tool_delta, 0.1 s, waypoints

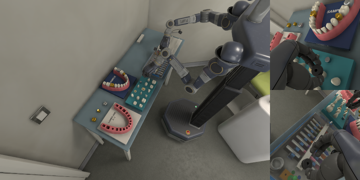R 278 921 1007, 0 100 0, -30 0 -95, 33, tips 15 23 124, 24 71 125, 6 71 125, -10 41 66, -21 39 59. L 103 894 714, -1 100 0, 93 1 36, 19, tips 16 -29 124, 24 -63 125, 6 -64 125, -10 -42 56, -22 -42 51. Base. Camera 1025, 0 84 54, 100 0 0

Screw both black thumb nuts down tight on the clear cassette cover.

R500499500500500501499t500500500i500500500r500500499l500500499 L551581522499500506485t500490497i499505499m500505498r500501500l500500500
